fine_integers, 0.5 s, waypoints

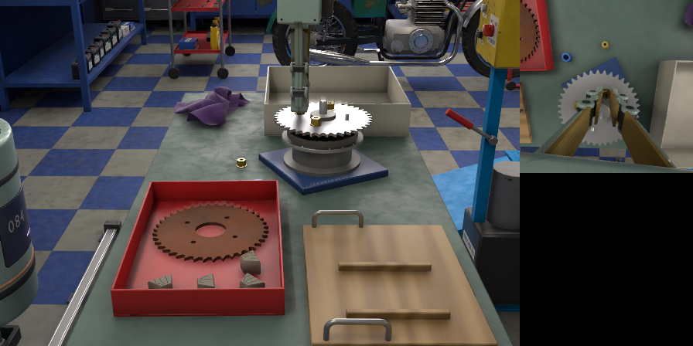R 664 231 147, 0 0 -100, 11 99 0, 16. Camera 635 -1069 561, -4 91 -41, 100 4 -1
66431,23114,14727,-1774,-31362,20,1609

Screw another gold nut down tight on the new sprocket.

66481,23118,14795,-14414,-27907,17,943
